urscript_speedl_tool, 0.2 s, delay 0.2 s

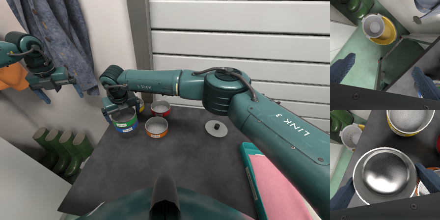R -175 394 386, -11 97 21, 86 -1 51, 110. L -411 323 421, -5 99 11, 94 1 34, 110. Base. Head 0 43. Camera 492, 0 68 73, 100 0 0

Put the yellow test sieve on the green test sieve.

speedl(in_tool([0.027, 0.014, -0.137, 0.00, 0.00, 0.00]), a=5) # right
rq_move(0) # right
speedl(in_tool([-0.001, 0.126, 0.042, 0.01, 0.00, -0.09]), a=5) # left
rq_move(0) # left
set_base([0.000, 0.000, 0.00])
set_head([0.00, 0.00])
